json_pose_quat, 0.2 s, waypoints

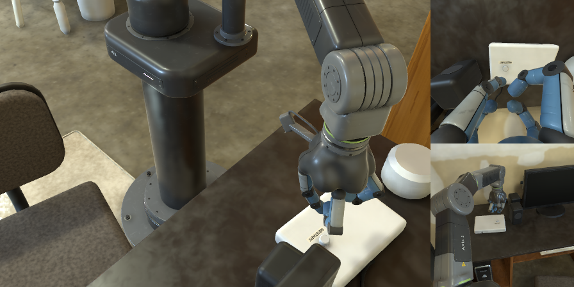R 202 597 855, 0 0 -100, -65 76 0, 8, tips 0 0 147, 23 0 108, 0 23 108, -23 0 108. Camera 599 750 1423, -48 -47 -73, -70 72 -1
{"arm": {"position": [0.202, 0.597, 0.855], "rotation": [0.000, -0.344, 0.939, 0.002], "gripper": 0.008, "thumb": [0.000, 0.000, 0.147], "index": [0.023, 0.000, 0.108], "middle": [0.000, 0.023, 0.108], "ring": [-0.023, 0.000, 0.108]}}

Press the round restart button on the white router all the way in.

{"arm": {"position": [0.225, 0.560, 0.909], "rotation": [-0.001, -0.344, 0.939, 0.000], "index": [0.023, 0.000, 0.109]}}
